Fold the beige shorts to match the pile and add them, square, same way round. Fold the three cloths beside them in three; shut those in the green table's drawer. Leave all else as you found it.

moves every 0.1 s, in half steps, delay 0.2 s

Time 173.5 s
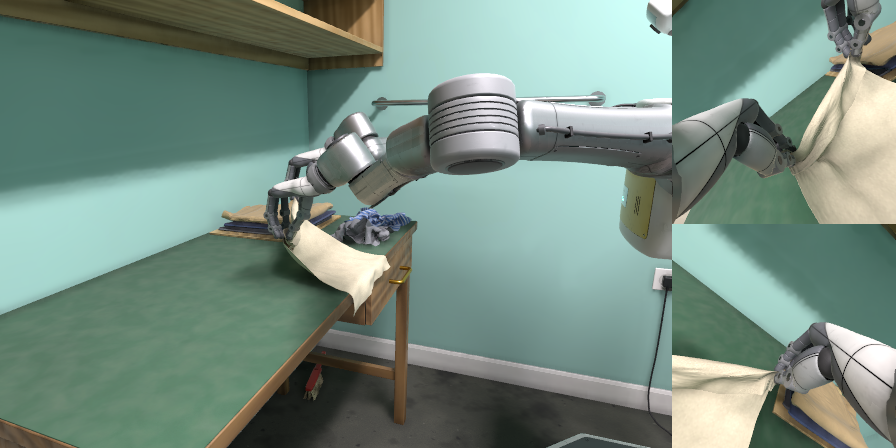C514 R471555538473596509408472529000t518547634i524560634m507554636r489552631e590519563 L469564483475596512587528459000t516462634i525449635m506450635r489448631e541506386

R480564509t506541475 L487542509499500498500t506456476
R484564509500500500500t506541475 L489542508t506456476
R487558506t506541475 L490538507t506456476
R492554506500500500500t506541475e492526461 L494536502t506456476
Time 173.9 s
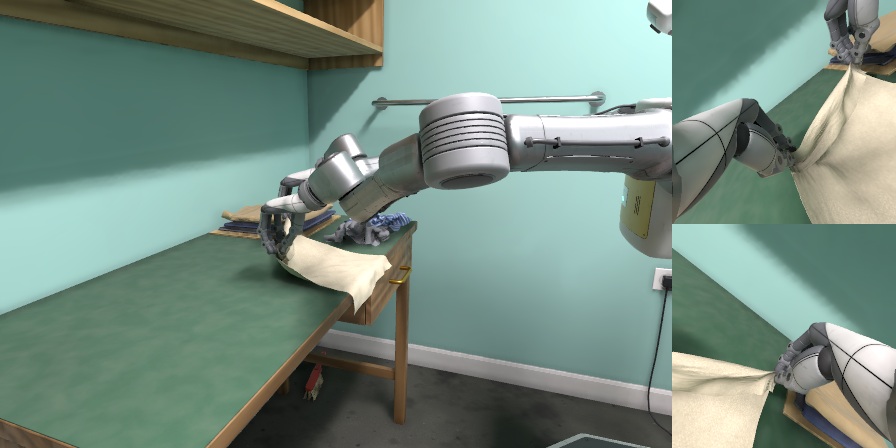C514 R465569540475596508408473529000t518547634i524560634m507554636r489552631e588526557 L465573485476596511587527459000t516462634i525449635m506450635r489448631e540511391

R497540502t506541475 L498526504500500500500t506456476
R500526503t506541475 L500518503t506456476
R502514503t506541475 L501508502t506456476
R504504502t506541475 Lt506456476
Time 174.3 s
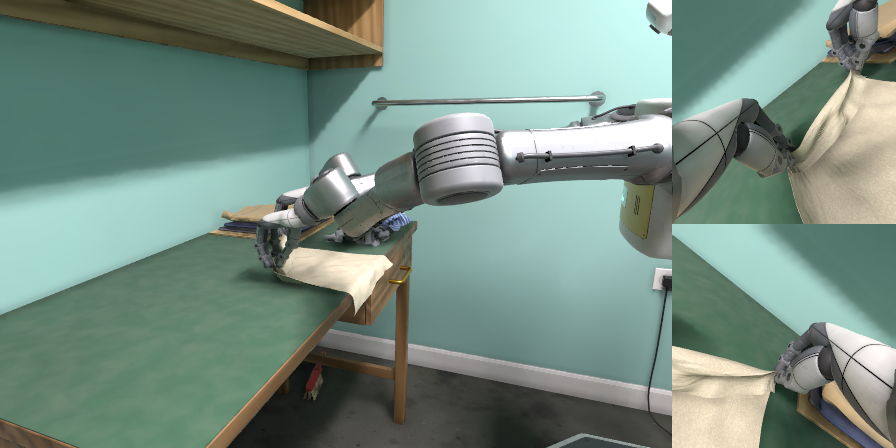C514 R463580541475596508408474529000t518547634i524560634m507554636r489552631e586531551 L463581486476597511587526459000t516462634i525449635m506450635r489448631e539516393

Rt506541475 Lt506456476
Rt506541475 Lt506456476
Rt506541475 Lt506456476
Rt506541475 Lt506456476
R501498502t506541475 L500498503t506456476
R496498505501500504500t506541475 L493500505501500502500t506456476
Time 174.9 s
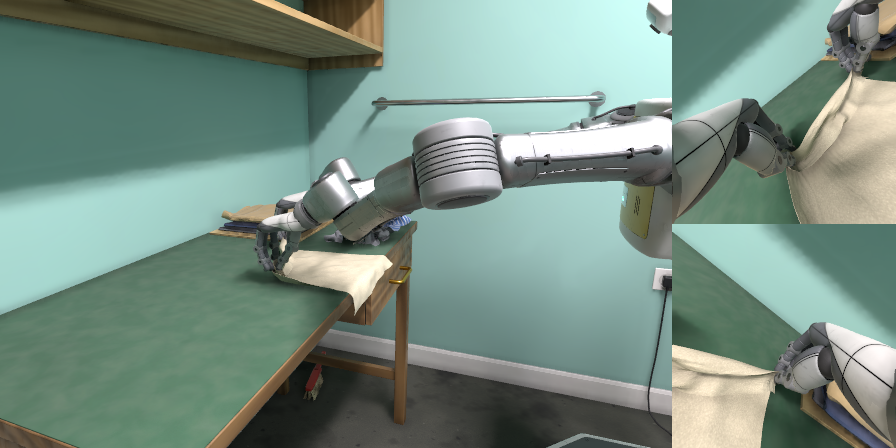C514 R462582541475596508408473529000t518547634i524560634m507554636r489552631e586533550 L463582486476597511587526459000t516462634i525449635m506450635r489448631e539517394

R490500507501500509500t506541475 L487500506502500506500t506456476
R484504509505500514500t506541475 L481502508503500508500t506456476
R481504511506500515500t506541475 L478502511503500508500t506456476
R481504511505500514500t506541475 L480504509505500507500t506456476
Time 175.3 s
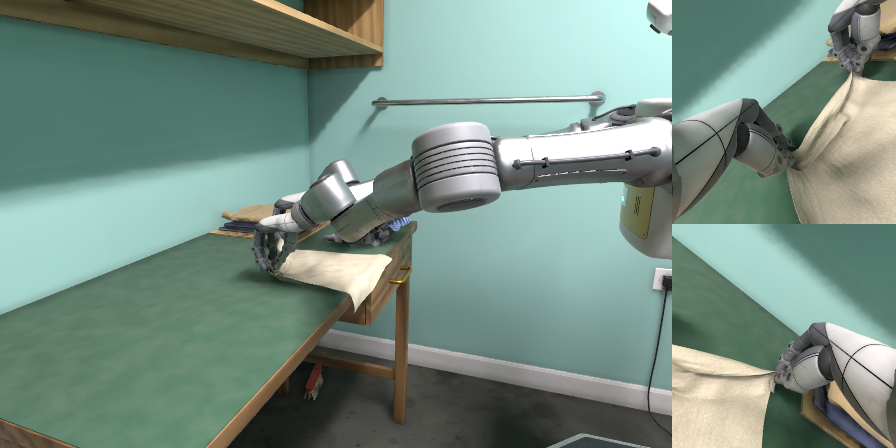C514 R460583542471595509409470529000t518547634i524560634m507554636r489552631e586534548 L460582487474596512587528459000t516462634i525449635m506450635r489448631e539519395

R487500509504500512500t506541475 L484502509505500507500t506456476
R492498506502500510500t506541475 L487500506503500505500t506456476
R498498504t506541475 L493498505501500504500t506456476
Rt506541475 Lt506456476
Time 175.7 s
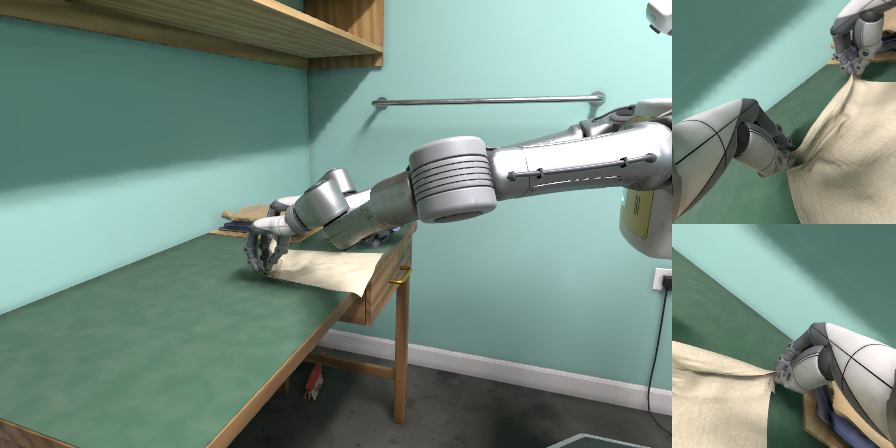C514 R455583544463592512412461527000t518547634i524560634m507554636r489552631e585537542 L456583489470594514585533460000t517462634i526449635m506449635r489448631e539523397

R507496500501500502500t506541475 L503498500t506456476
Rt506541475 Lt506456476
Rt506541475 Lt506456476
Rt506541475 Lt506456476
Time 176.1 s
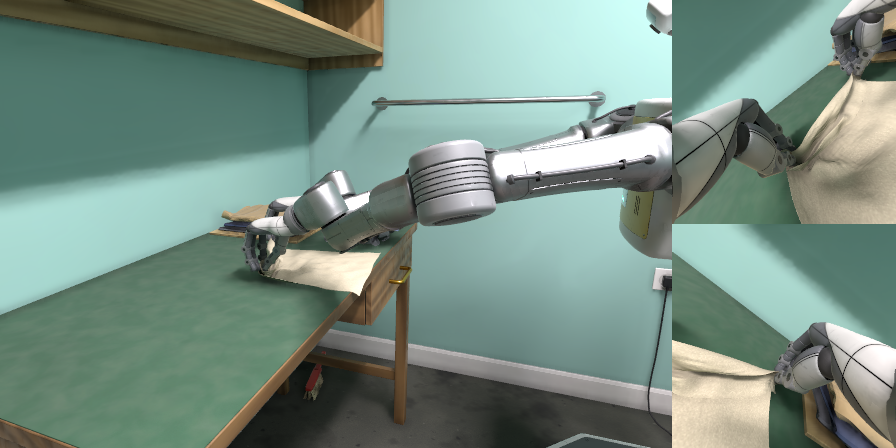C514 R454584544461591512413459527000t518547634i524560634m507554636r489552631e584538539 L455584489469594514585534460000t517462634i526449635m506449635r489448631e539524398

Rt506541475 Lt506456476
Rt506541475 Lt506456476
R511496502t506541475 Lt506456476
R513496501t506541475 Lt506456476
Rt506541475 Lt506456476
R508498501t506541475 Lt506456476
Rt506541475 Lt506456476
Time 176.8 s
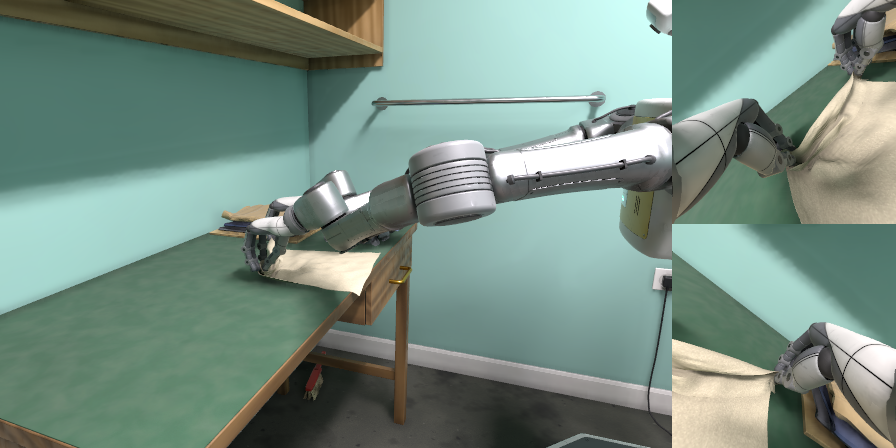C514 R454583544461591512413459527000t518547634i524560634m507554636r489552631e585538541 L455584489469594515585534460000t517462634i526449635m506449635r489448631e539524398

Rt506541475 Lt506457476i492523487
Rt503528485i498488495m499494495r500507501 Lt504468485i495512494m500503497r500493501
Rt498497498i500508500m499513499r499523502 Lt499496497i500487502m501483501r500477502
Rt495473500i500523501m499526501r500531500 Lt497519500i502471501m501472501r500468500
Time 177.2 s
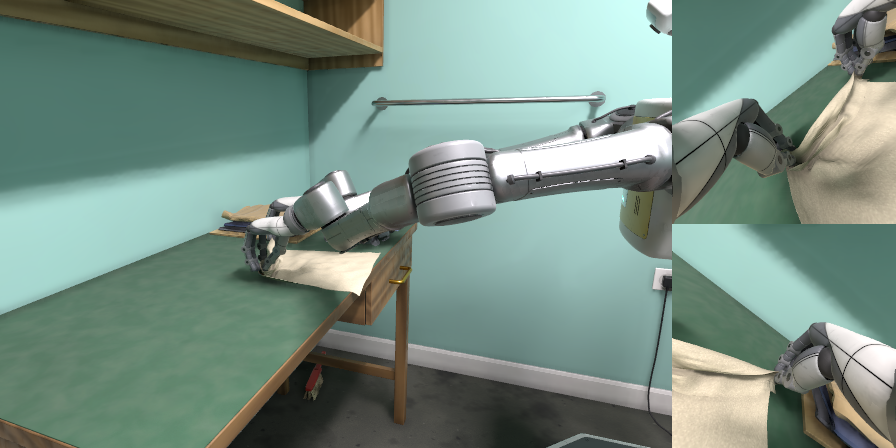C514 R454583544461591512413459527000t518547634i524560634m507554636r489552631e585538541 L455584489469594515585534460000t517462634i525449635m506449635r489448631e539524398

Rt494466501i500524501m499530501 Lt496527501i506471499m501468501
Rt495471501m499520500 Li503477498m500480499
Rt498488500m500509499r500506499 Lt498510500i501491499m500491499r500495499
Rt500498500i500501500m500502499 Li500498500
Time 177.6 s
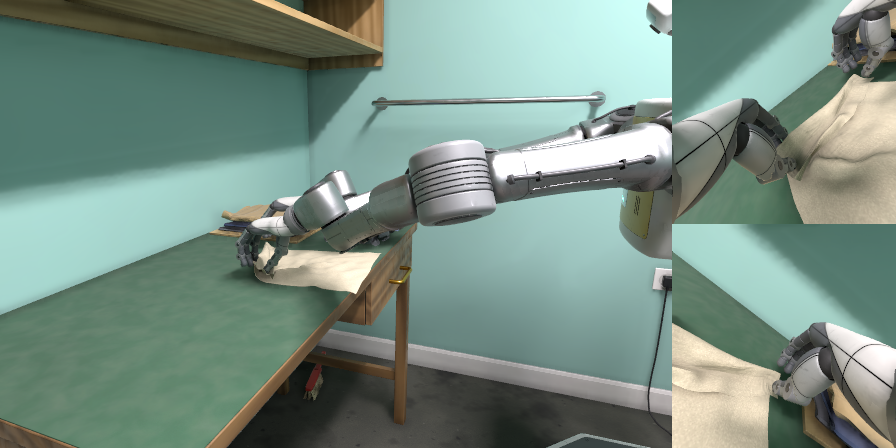C514 R454583544461591512413459527035t515527634i524580635m507577637r489581632e585538541 L455584489469594515585534460035t515474634i524423636m507423636r489419632e539524398

Rr500502500
hold
hold
hold
hold
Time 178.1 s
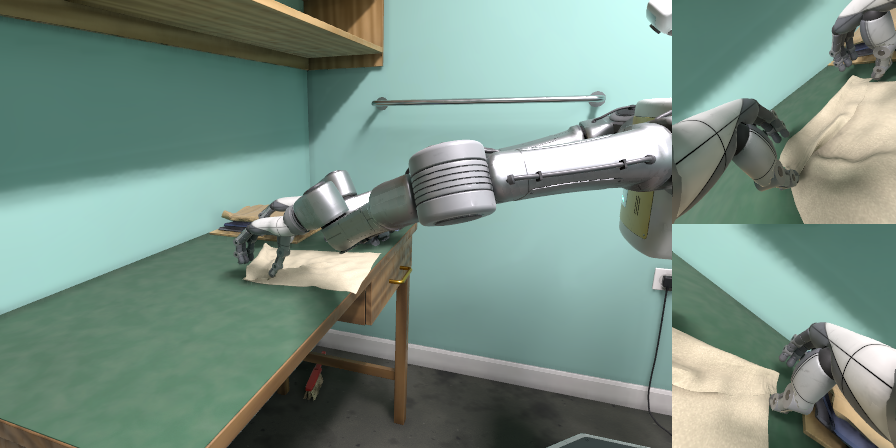C514 R454583544461591512413459527054t513516634i524586635m506586635r489587632e585538541 L455584489469594515585534460054t513484634i525414635m507415635r489414631e539524398

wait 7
R509480499 L500480503
R510462500 L497462502e499472508
R516440498 L503440500501500502500e497460502
R528432498501500504500 L512432496503500505500
R547436491502500506500 L527436486503500508500
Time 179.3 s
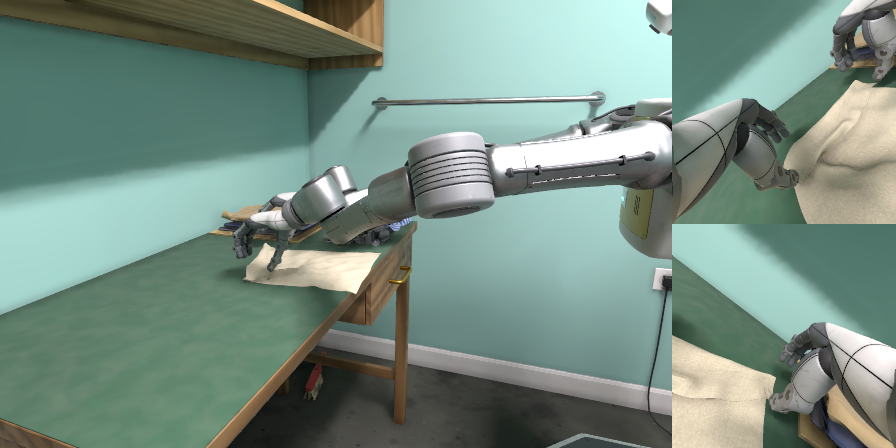C514 R455579544461591512413459527054t513516634i524586635m506586635r489587632e585536544 L454579489469594515585534460054t513484634i525414635m507415635r489414631e539522398

R564452489502500506500e533488585 L544450479504500509500
R574464487501500504500e540492582 L553464475504500509500
R580476488501500504500e538500571 L558474474504500509500
R581486487502500506500e541512562 L559486473504500509500
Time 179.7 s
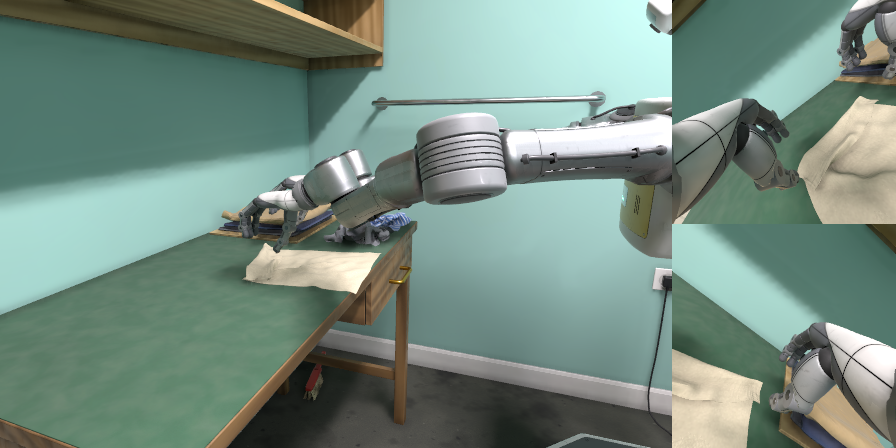C514 R464567543457589514415455527054t513516634i524586635m506586635r489587632e590532560 L460567486463592517583540461054t513484634i525414635m507415635r489414631e540516391

R582496484502500510500e540520553 L562496473505500511500
R582502481504500512500 L562500476506500513500
R582504481504500512500 L562504476508500514500e516526460
R582506481504500512500 L562504476508500514500e515526465
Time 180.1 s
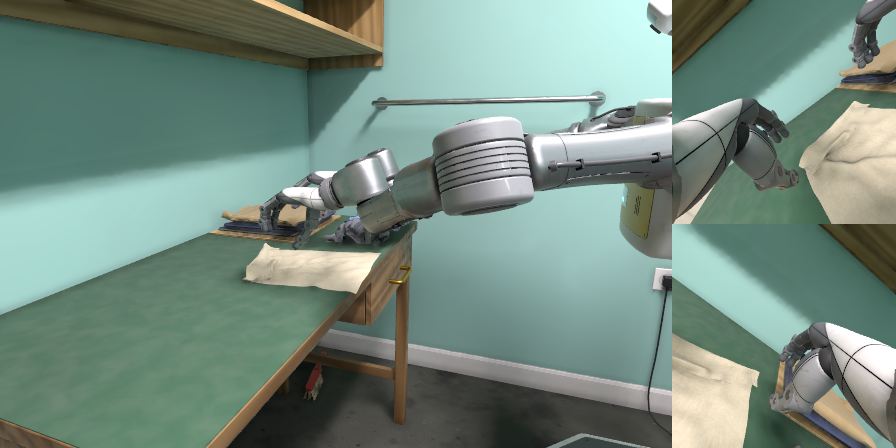C514 R480564540451586515418449526054t513516634i524586635m506586635r489587632e599533574 L471565481456588520579548463054t513484634i525414635m507415635r489414631e543517379

R582508481505500514500 L562508476508498514500e516526464
R581510480505500514500 L562510476506498513500
R579512481504502512500 L560512477506500513500
R581514480505502511500e530528518 L560512477505500514500
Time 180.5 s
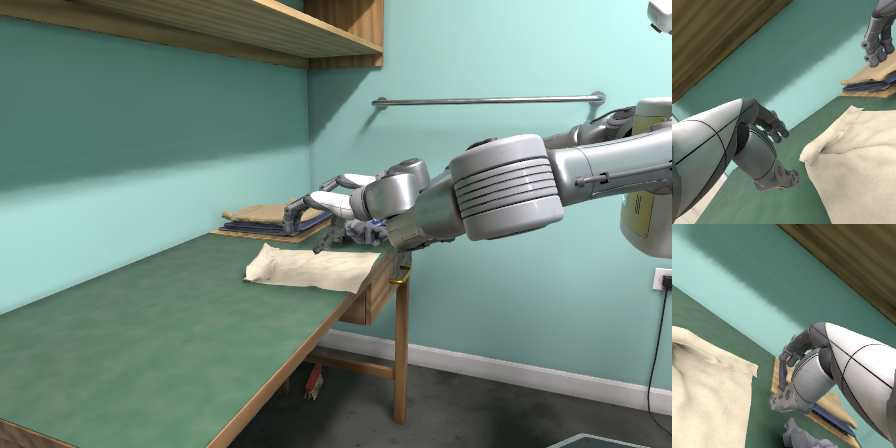C514 R496565536443580518424440524054t513516634i524586635m506586635r489587632e607539583 L483565476447581524574558466054t513484634i525414635m507414635r489414631e547521371

R581516480505500511500 L560514477506500515500
R580518478504500512500 L560516477508500514500
R577522480504502512500e529540506 L558520479506500513500e516532481
R571524482505502511500e525534504 L552522480505500511500e512528486
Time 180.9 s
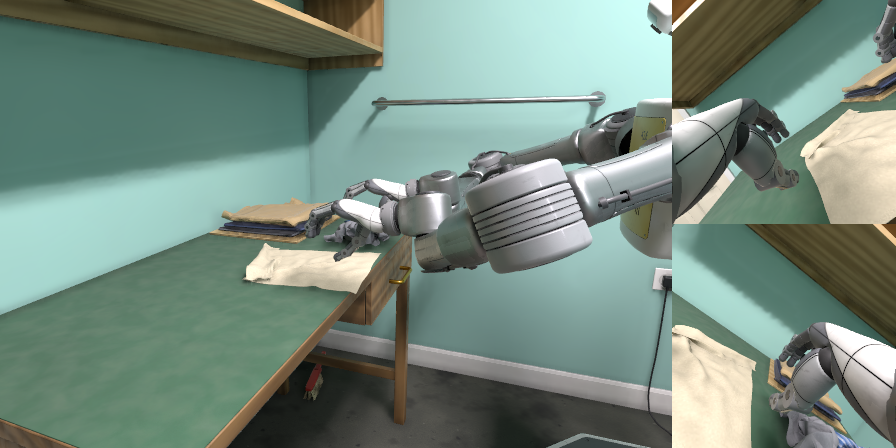C514 R512567532436574521430433523054t513516634i524586635m506586635r489587632e614545587 L495567472439574528568567469054t513484634i525414635m507414635r489414631e550528364

R560522485504500509500e521530502 L545520483504500509500e512528489
R547520487502500506500e517526500 L537518486503498508500e510526493
R535514490501500504500 L527512490502498506500
R520508493501500502500 L517506496502500503500
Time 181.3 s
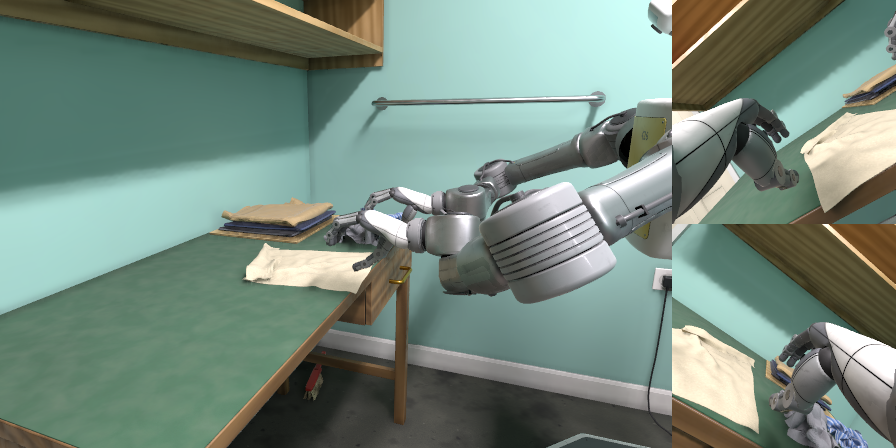C514 R525571529430568523435427521054t513516634i524586635m506586635r489587632e620552589 L505571468434569530562573472054t513484634i525414635m507414635r489414631e554534360

hold
hold
hold
hold
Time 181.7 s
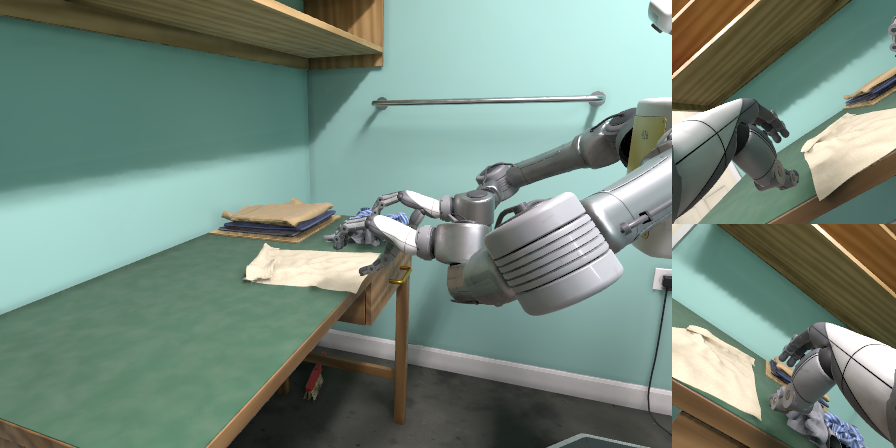C514 R528572528430567523436426521054t513516634i524586635m506586635r489587632e622555589 L507572467432567531561574473054t513484634i525414635m507414635r489414631e555536359

hold
hold
R497500500
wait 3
R503504500t500498500i500502500m500502500r500502500 L506504505499500498500t500502500i500498500m500498500r500498500
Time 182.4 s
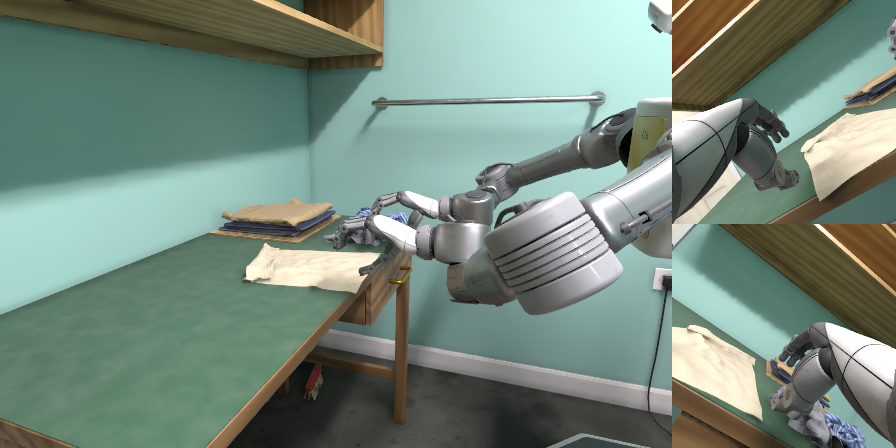C514 R528573528430567523436426521054t513516634i524586635m506586635r489587632e621555588 L507572467432567531561574473054t513484634i525414635m507414635r489414631e555536359

R503510498499502496500t499495500i500505500m500505500r500505500 L511512509498500497500t499505500i500495500m500494500r500495500
R501518494498502494500 L515520514495498493500
R500524493497502492500 L515524514496498491500
R501530494496502491500 L512528514496498491500
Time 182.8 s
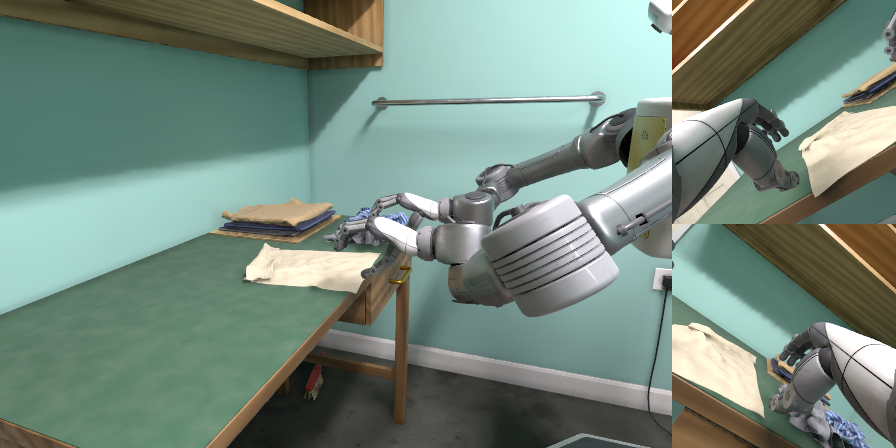C514 R528574527431569523435427522060t512513634i524589635m506589635r489590632e621556588 L508574468433568530562573472060t512487634i525411635m507411635r489411631e555537360

R500530497496502491500e495506493 L509530513497498492500r500499500e492514520
R496530501497500492500 L505532511495498493500
R492532503498500494500 L500532510497500495500
R489532505498500494500 L497532510498500494500
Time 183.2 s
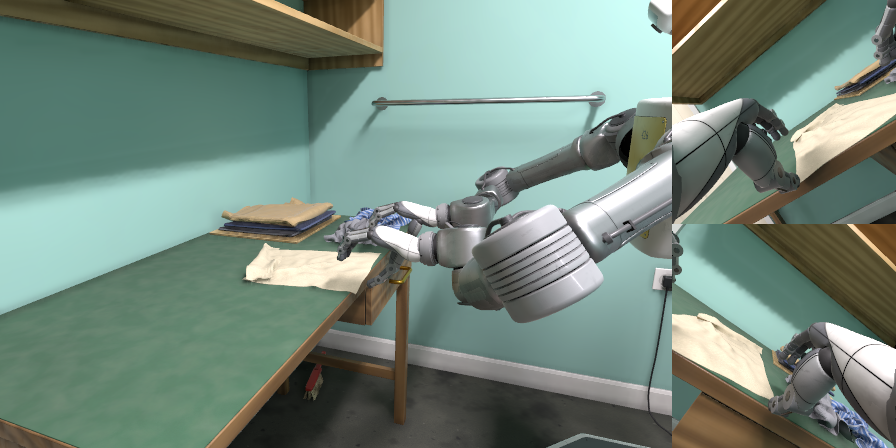C514 R528581526436573523431432524063t512511634i524591635m506591635r489591632e621558586 L510581471437573527567568471064t512489634i525410635m507409635r489409631e553541364

R491532504 L495532506498500494500
R493534505498500497500e501508494 L498532504
R498534501 L501534502499500498500
R500530500499500498500 L503532500e500512507
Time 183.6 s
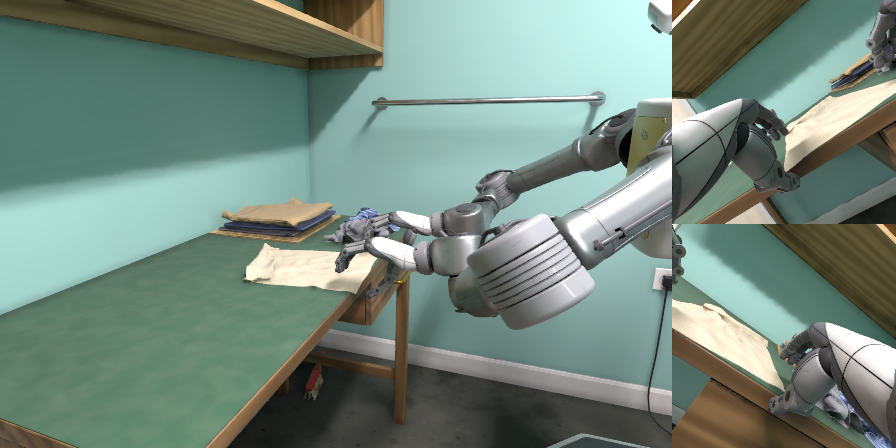C514 R525588527438576522429435525063t512511634i524591635m506591635r489591632e621560585 L509588472440576526570565470064t512489634i525410635m507409635r489408631e553544367

R503528500 L502528499
R503522500 L501520502
R503516500 L503516500
hold
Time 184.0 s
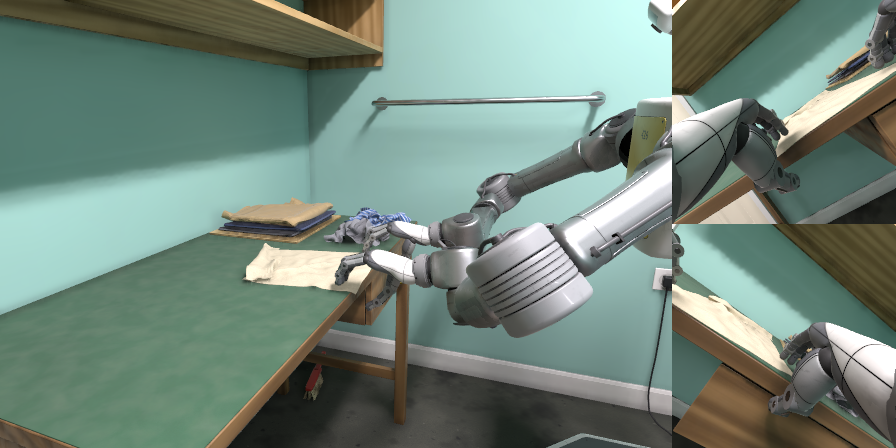C514 R525594527439576521428436526063t512511634i524591635m506591635r489591632e621562584 L509594472441576526570565470064t512489634i525410635m507409635r489408631e553547368

hold
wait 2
R501500502 L501500502
hold
R503502500 L502502499
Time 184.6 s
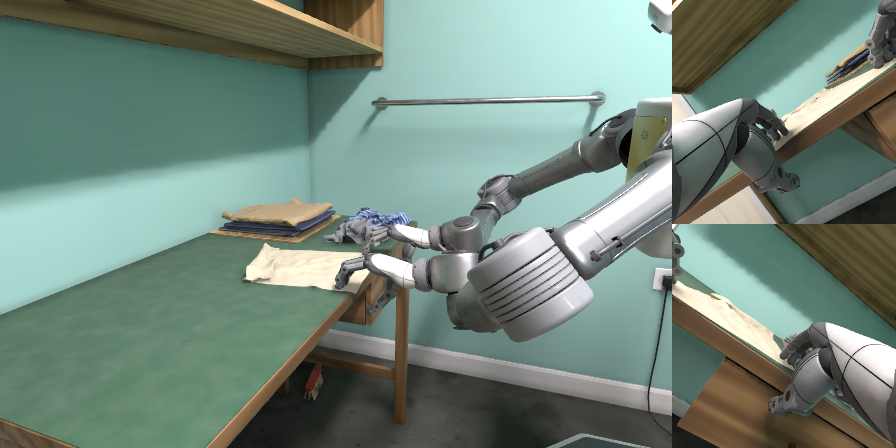C514 R525596527439577521428436526063t512511634i525591635m506591635r489591632e622564584 L509596473441576526570565470064t512489634i525410635m507409635r489408631e554548368

L502502499
R502502499
R500502500
Ri501499500 Lm500501500
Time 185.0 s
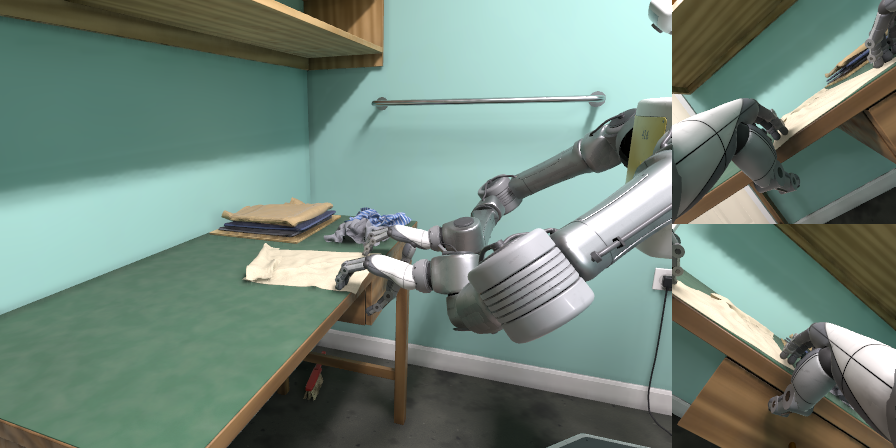C514 R525596527439576521428435525064t512511634i525592635m506592635r489591632e622564583 L509596473440576526570565470065t512489634i525408635m507408635r489408631e554548368

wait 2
R504502499 L503500500
R509502496 L504500499i499501501m499502501
R515500494 L506500498
R520500493e501500502 L509500496
R520500493i499497501m500497501 L509500496499500498500i500503500
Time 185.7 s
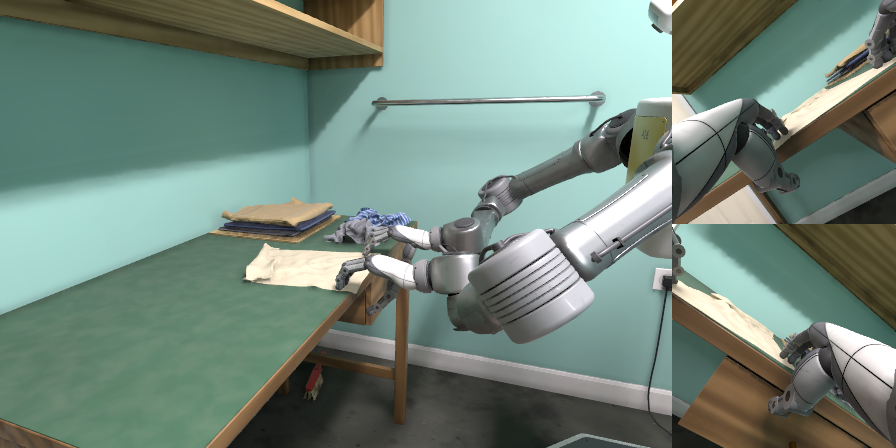C514 R526597527439576522428435525066t512511634i525593635m506593635r489591632e623564583 L509597473440576526570565470065t512490634i525408635m507408635r489408631e554549368

R520500493 L512500496m500504499
R520500493i499496500m500496500 L510500498
R520500493 L510502498i500504500
R519502492i500495500m500495499 L510502498
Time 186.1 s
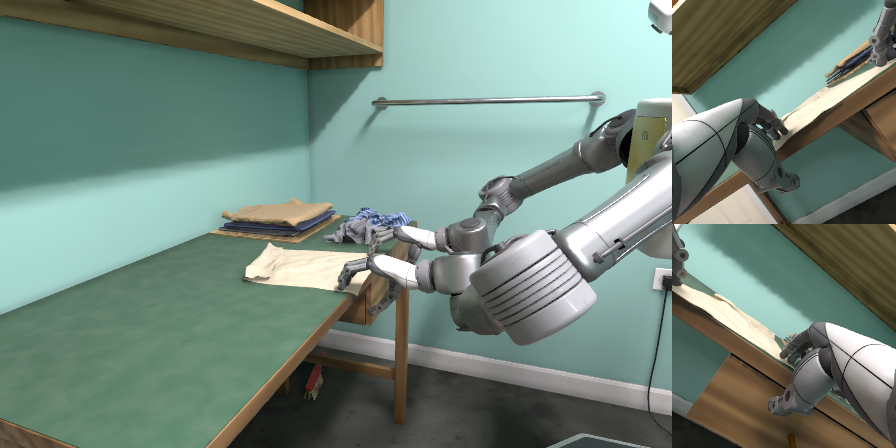C514 R529597526439576521428435526066t512511634i525593636m506593636r489591632e623565584 L511596472441576525570565470066t512490634i524407636m506407636r489408631e554549367

R517502493i500496500 L510500498m500504500
R514502495 L509500499i500504499
R510502498 L506502498i500504499
R508502497m500496499 Lm501504499
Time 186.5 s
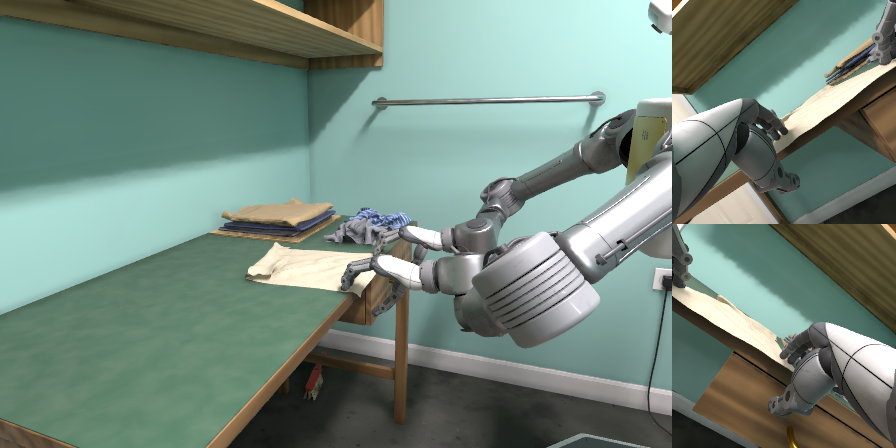C514 R532596524439576521428435526065t512511634i525592636m506592636r489591632e624566584 L512596471441576525570565470065t512490634i525408636m506408635r489408631e555549367

Ri500496499 Li501504500
hold
R503502500
Rm500496500
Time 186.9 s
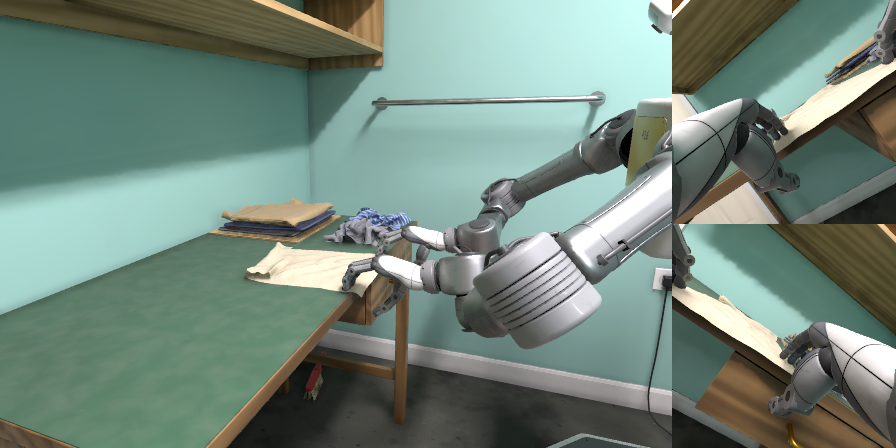C514 R534596524439576521428435526064t512511634i525591635m506591635r489591632e625567584 L513596471441576525570565470064t512490634i525409635m507409635r489408631e555549366

Rt500501500i500496500r500498500 L504500502500500500500t500498500i499504500m499504500r500502500
R500496500503500505500t501504500i500494501m500495500r500495500 L502496503502500506500t501495500i499506500m499505500r500505500
R497492502505500511500e497498500 L500492503505500511500
R495490503506500515500t501504500i500495500m500495500r500495500e496498498 L495490503508500514500t501496500i500505500m500505500r500505500
R493490505505500518500t501504500i500495500m500495500r500495500e498500497 L493490505507500517500t501496500i500505500m500505500r500505500
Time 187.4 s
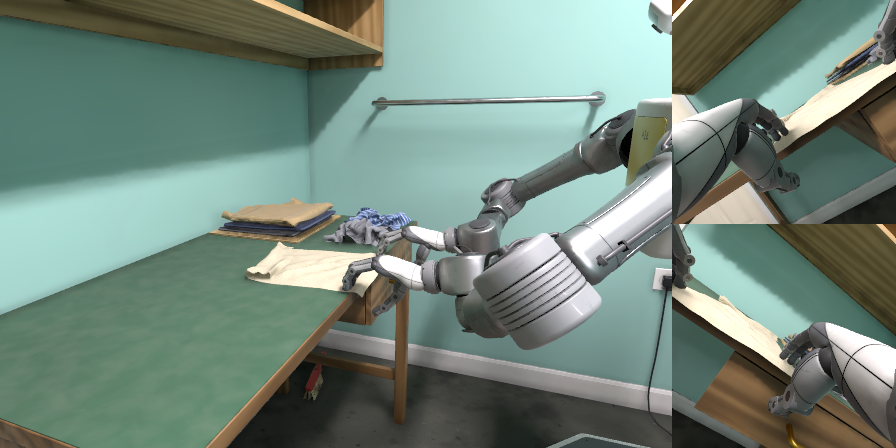C514 R533596524438575522429434525061t512512634i525589635m507590635r489589632e625567584 L513596471439575526569566470060t512488634i525411635m506411635r489410631e555550367

R492492503505500518500t501504500i500495500m500495500r500495500 L492492506508500519500t501496500i500505500m500505500r500505500
R491494504505500518500t501504500i500495500m500495500r500495500 L492494506508500519500t501496500i500504500m500505500r500505500
R491494504507500517500t501504500i500494500m500495500r500495500 L492494506507500517500t501496500i500504500m500505500r500505500e498510511
R492494503507500517500t501504500i500494500m500495500r500494500 L492492503506500515500t501496500i500504500m500505500r500505500
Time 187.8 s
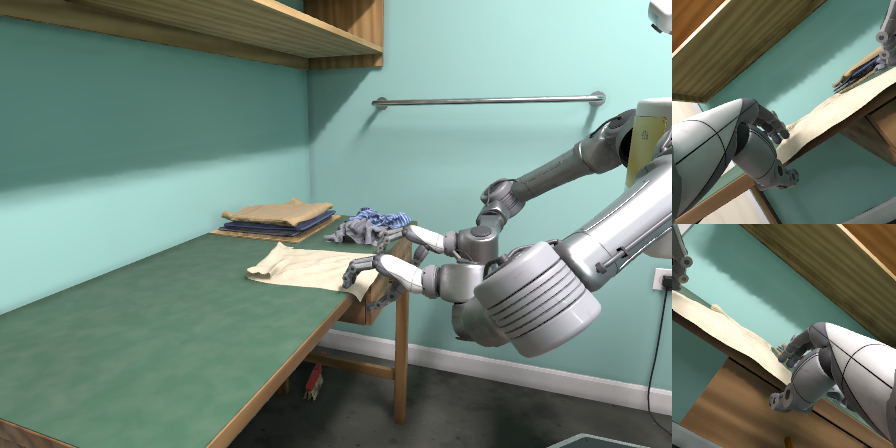C514 R531594525430566525437425522049t513517634i525582636m506583635r489583632e625567583 L511594472431566529561575474048t513482634i525418635m506417635r489417631e556553368

R495492503t501504500i500495500m500495500r500494500 L496490501505500511500t501496500i500504500m500505500r500505500
R498490501501500504500t501504500i500494500m500495500r500494500 L500492500t501496500i500504500m500505500r500504500
R501488502t501504500i500494500m500495500r500494500 L501490502t501496500i500504500m500505500r500505500
R501490502t501504500i500494500m500495500r500494500 L501490502t501496500i500504500m500505500r500504500
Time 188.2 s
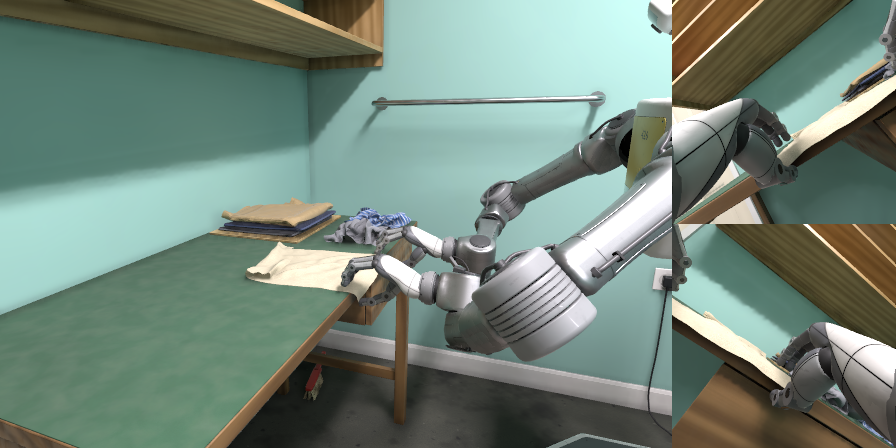C514 R529593525423558527445418519038t514522634i525575636m506577635r489576632e624568582 L509593473425558532553582477038t514478634i525423635m506424635r489423631e556554369

R501492502t501504500i500494500m500495500r500494500 L501490502t501496500i500504500m500505500r500504500
R500492500t501504500i500494500m500495500r500494500 L501492502t501496500i500504500m500505500r500504500
R502492499t501504500i500494500m500495500r500494500 L503492500t501496500i500504500m500505500r500504500
R504492499t501505500i500494500m500495500r500494500 L503492500t501496500i500504500m500505500r500504500
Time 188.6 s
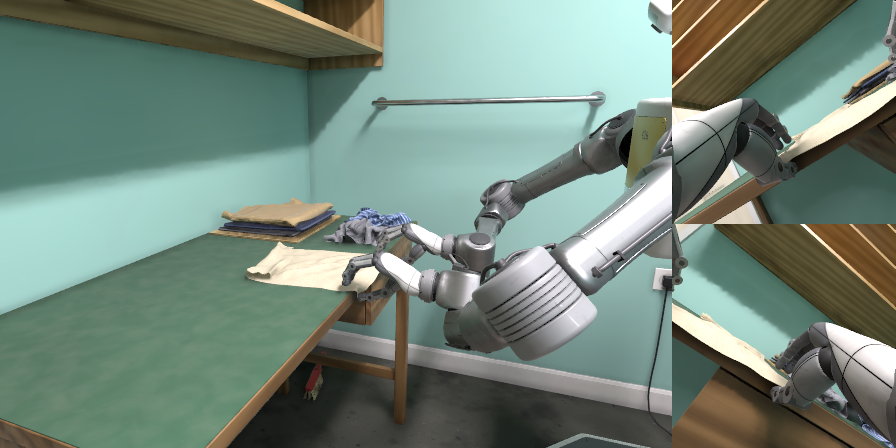C514 R529591526423557527446418519026t515527634i525568636m506570635r489568632e624568582 L509591473425557532553582478028t515473634i525428635m506430635r489428631e556554369

R504492499t501505500i500494500m500495500r500494500 L503492500t501496500i500504500m500505500r500504500
R504492499t501505500i500494500m500495500r500494500 L504492499t501496500i500504500m500505500r500504500
R503492500t501505500i500493499m500495500r500494500 L503492498t501496500i500504500m500505500r500504500
R504492499t501504500i500493499m500495500r500494499 L503492498t501496500i500504500m500505500r500505500
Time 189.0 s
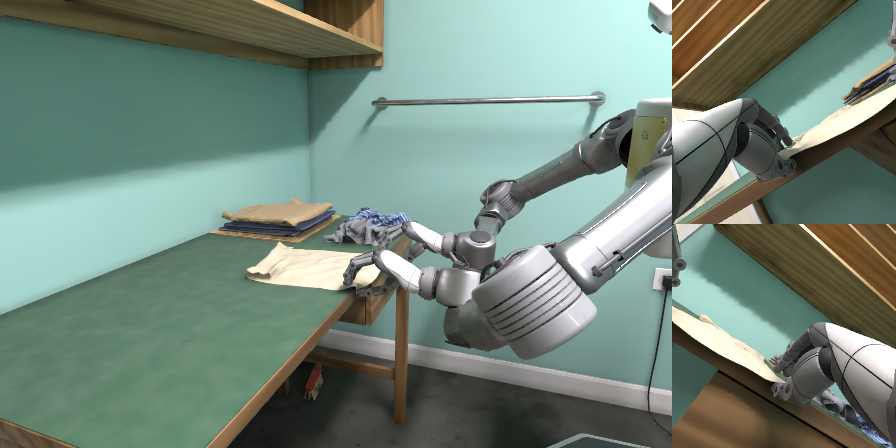C514 R529590526423557527446418519014t516532634i525560636m506564635r489561632e624567582 L509590473425557532553582478017t515468634i525433635m506436635r489433631e556554369

R504492499t501504500i500494499m500495500r500494499 L503490500t501496500i500504500m500505500r500505500
R502492499t501504500m500495500 L503490500t501496500i500504500m500505500r500505500
R502492499t501505500m500495500r500498500 L503492500t501496500i500504500m500505500r500505500
Rt501505500m500495500e494492502 L503494500t501496500i500505500m500505500r500505500
